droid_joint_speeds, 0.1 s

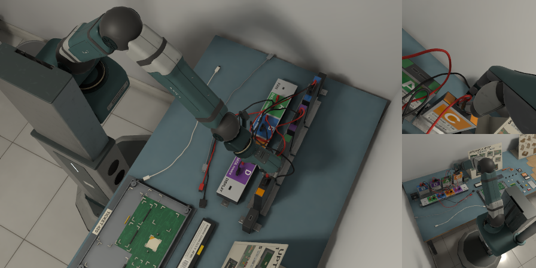R joints 91 37 101 0 -1, 59 -629 180, -2 -8 -100, -1 -100 8, 0, tips 15 37 124, 16 55 126, 7 45 62. Torso joints 686. Base. Camera -418 -782 1431, 35 28 -89, 49 -87 -7

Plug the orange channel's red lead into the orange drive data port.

[-0.01, 0.01, 0.00, 0.00, -0.05, 1.00, 0.000, 0.000, 0.000, 0.000, 0.000, 0.000, 0.000, 0.000, 0.000, 0.000, 0.000, 0.000, 0.00]
